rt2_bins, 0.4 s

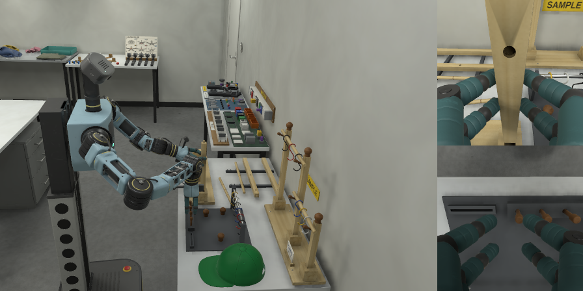R 449 -233 119, -1 0 -100, 10 100 0, 26, tips 19 -21 131, 19 21 131, -19 21 131, -19 -21 131. L 535 -3 237, 94 -8 -34, -8 -100 -1, 17, tips 19 16 130, 19 -17 131, -19 -17 131, -19 16 130. Base. Camera 252 -1598 1060, 20 89 -42, 98 -20 5

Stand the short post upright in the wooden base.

0 135 132 93 128 128 128 196 128 128 128 128 128 128 128 128 128 128 128 128 128 128 128 128 128 128 250 128 128 128 128 128 128 128 128 128 128 128 128 128 128 128
